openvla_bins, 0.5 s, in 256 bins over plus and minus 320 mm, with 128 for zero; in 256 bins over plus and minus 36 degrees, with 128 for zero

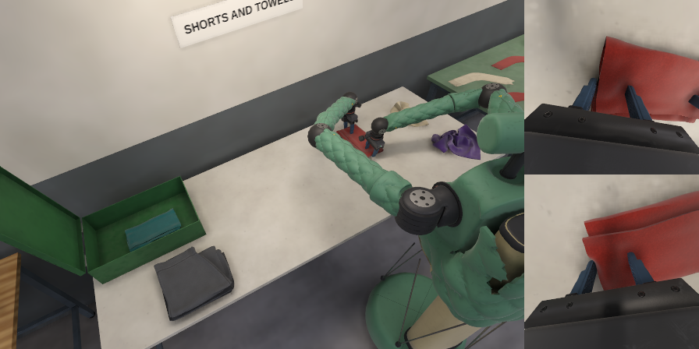R 624 -136 1766, 6 56 82, -41 -74 53, 56. L 537 -279 1903, 16 74 65, 38 57 -73, 52. Base. Camera 1317, -11 -66 -75

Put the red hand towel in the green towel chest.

127 126 130 137 124 130 78 129 130 127 117 132 127 73 128 128 128
